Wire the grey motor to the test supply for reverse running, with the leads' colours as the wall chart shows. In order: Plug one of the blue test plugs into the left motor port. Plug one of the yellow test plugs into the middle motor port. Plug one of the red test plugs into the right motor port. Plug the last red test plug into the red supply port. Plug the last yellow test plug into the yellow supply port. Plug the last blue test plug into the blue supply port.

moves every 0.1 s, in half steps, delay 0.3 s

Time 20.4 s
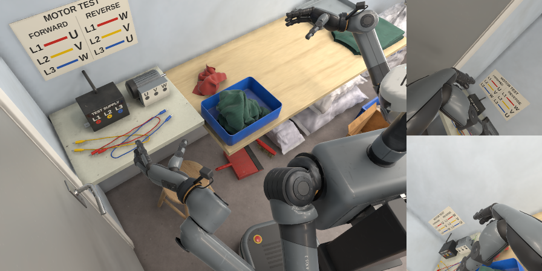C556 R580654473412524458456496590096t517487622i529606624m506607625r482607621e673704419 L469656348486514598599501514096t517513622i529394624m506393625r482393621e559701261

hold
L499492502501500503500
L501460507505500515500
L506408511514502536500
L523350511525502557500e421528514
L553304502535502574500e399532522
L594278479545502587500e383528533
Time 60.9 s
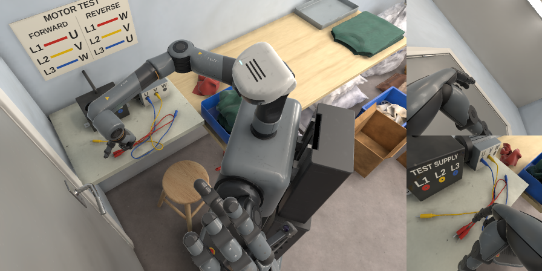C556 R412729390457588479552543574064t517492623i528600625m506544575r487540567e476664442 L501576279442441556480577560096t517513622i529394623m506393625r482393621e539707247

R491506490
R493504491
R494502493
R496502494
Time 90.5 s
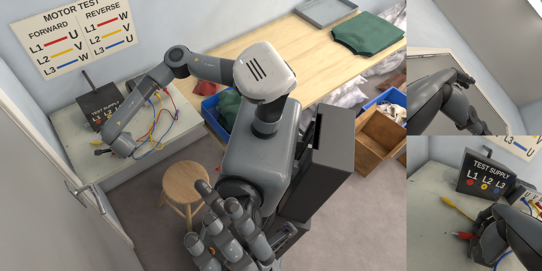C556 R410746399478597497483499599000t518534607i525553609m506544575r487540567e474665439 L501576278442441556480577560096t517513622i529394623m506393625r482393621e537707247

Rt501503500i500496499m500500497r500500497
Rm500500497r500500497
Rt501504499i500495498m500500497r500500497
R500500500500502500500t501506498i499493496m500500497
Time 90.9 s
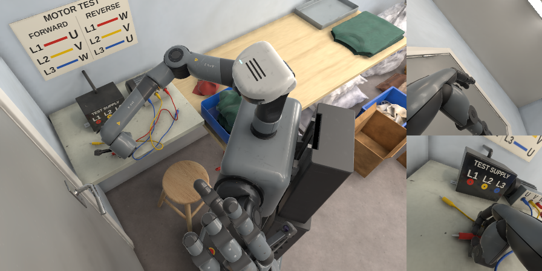C556 R410747399478598497483499599000t517536606i524553608m506544571r487540563e474665439 L501576278442441556480577560096t517513622i529394623m506393625r482393621e537707247

R500498500t501507497i499492495m500500497r500501497
R500492500496506499500t501506498i499493496m500500497
R500484500493516495500t502504499i500495498m500500497
R497482501488526493500t502504499m500501498r500501499
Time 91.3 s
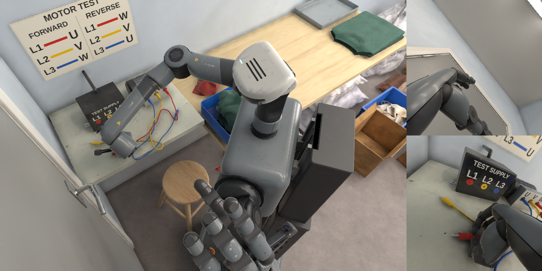C556 R410746399478598497484499599000t517536607i524552609m506544567r487540559e474665439 L501576279442441556480577560096t517513622i529394623m506393625r482393621e537707247

R496480499484536491500t502505499
R496478499480544490500r500502499
R498480499478546489500t502506498i500494497
R497480501476546490500t502507497i500493496
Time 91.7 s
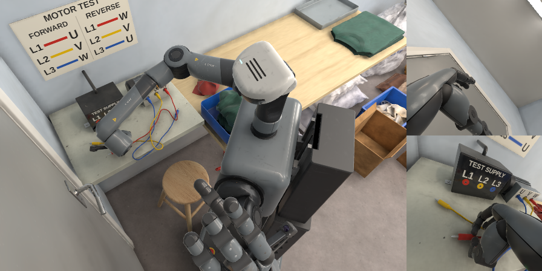C556 R410744399480598494495505600000t517535607i524552609m506545564r487541557e474666438 L501576278442441556480577560096t517513622i529394623m506393625r482393621e537707247

R498480499474546494500t502508497i500492495
R498480499475546497500t502509496i499491494
R498480499475546499500t502510495i499490493
R496480499474546500500t502507497i499493495
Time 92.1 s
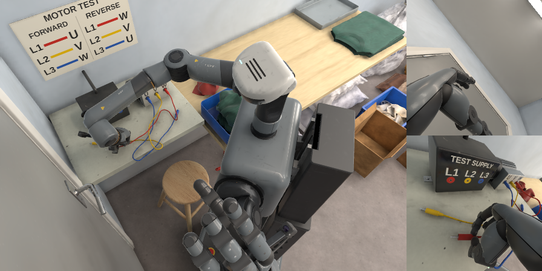C556 R409739398484597484529520594000t517536607i524552610m506545564r486543556e474668437 L501576278442441556480577560096t517513622i529394623m506393625r482393621e537707247

R497482497475548503500t502505498i499495497
R497482497474548505500
R497482497476546507500
R498484495477544508500
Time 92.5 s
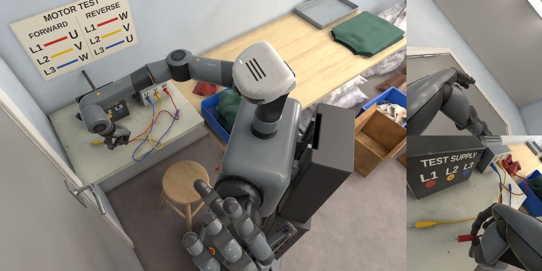C556 R409734398477593473559536573000t515536607i524551609m506545564r486543556e475670440 L501576278442441556480577560096t517513622i529394623m506393625r482393621e537707247

R496486494477546510500
R493492497478544511500
R492498499483538510500
R492502499487530510500
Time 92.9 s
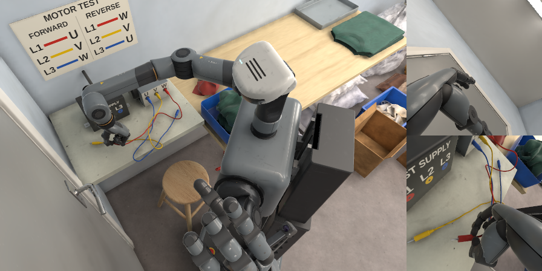C556 R407731397461586468577550540000t515536607i524552609m506545564r486543556e479673446 L501576279442441556480577560096t517513622i529394623m506393625r482393621e537707247

R496506500491520507500
R497506501494510504500
hold
hold
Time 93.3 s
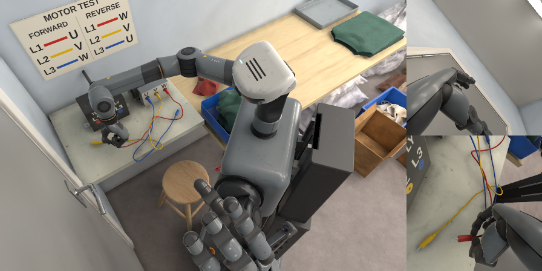C556 R405729396445578471580560510000t515536607i524552609m506545564r486543556e483676451 L501576279442441557480577560096t517513622i529394623m506393625r482393621e537707247

hold
R493500512500502500500
R486504525500504500500
R477508541500508500500
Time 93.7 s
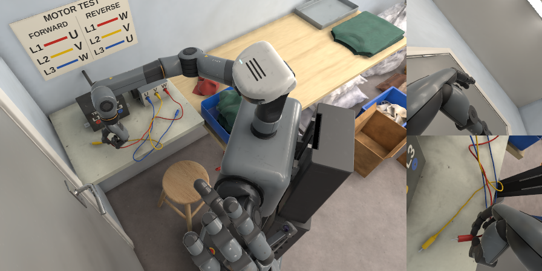C556 R405730396442576471579562505000t515536607i524552609m506545564r486543556e484677453 L501576279442441556480577560096t517513622i529394623m506393625r482393621e537707247

R471514551500510500500
R467516556500510500500
R470518553500508500500
R476514544500506500500
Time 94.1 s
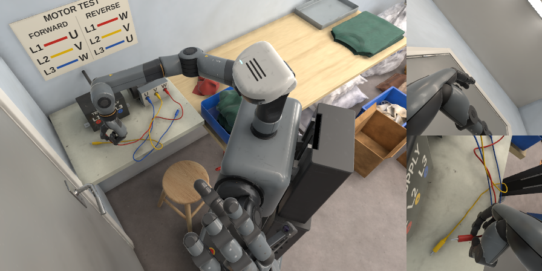C556 R401731403441576474579561501000t515536607i524552609m506545564r486543556e484677453 L501576278442441556480577560096t517513622i529394623m506393625r482393621e537707247

R480508535
R484502524502502501500
R490500515
R492500510
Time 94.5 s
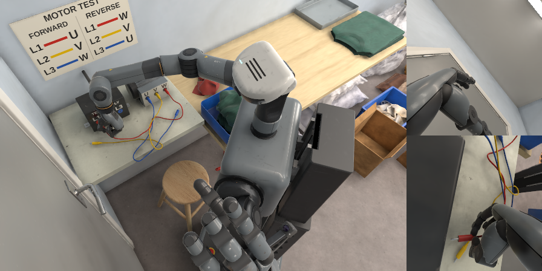C556 R395735414440577477579561497000t515536607i524552609m506545564r486543556e484678452 L501576279442441556480577560096t517513622i529394623m506393625r482393621e537707247

R491500505
R490498504i500494496
R490500504t503507497i499492495
hold
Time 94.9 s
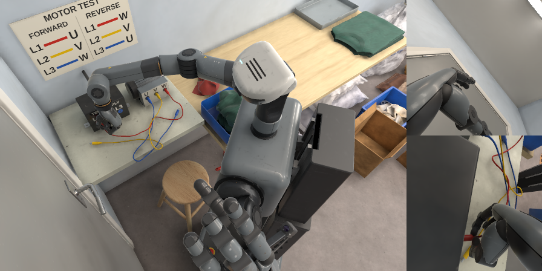C556 R393735417440577477579561497000t515536607i524552610m506545564r486543556e483678451 L501576278442441556480577560096t517513622i529394623m506393625r482393621e537707247

R494500509t503508496i499490494
Rt503509496i499489493
Rt503508496i499490494 L499500504
Rt504509496i499489493
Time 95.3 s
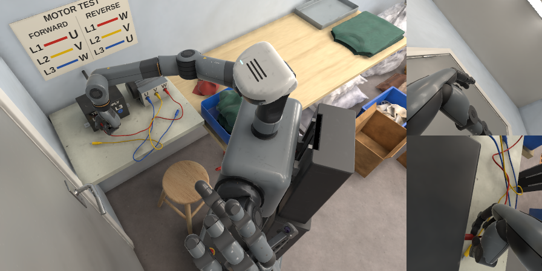C556 R392735416440577477579561497000t515537607i524552610m506545564r486543556e482678450 L501576278442441556480577560096t517513622i529394623m506393625r482393621e538707247

R497500501t504510495
R493500508i499488492
R488500515
R486500518
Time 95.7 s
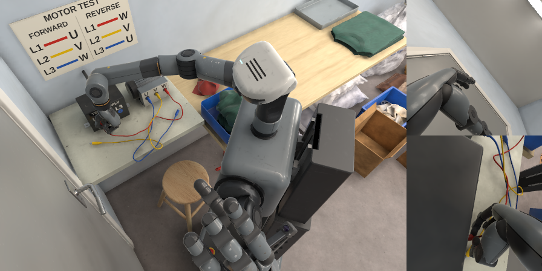C556 R392735417440577478579561497000t515537607i524552610m506545564r486543556e482677450 L501576278442441556480577560096t517513622i529394623m506393625r482393621e538707247

R484498524
R483500528
R485502526
R487502527
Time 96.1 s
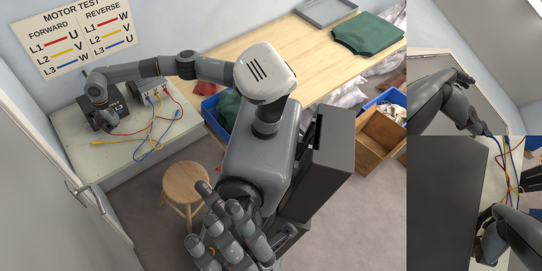C556 R390735419440577477579561497000t514538607i524552610m506545564r486543556e481677449 L501576278442441556480577560096t517513622i529394623m506393625r482393621e538707247

R488502525
R497502514
R505502504
R506502500 L494498509
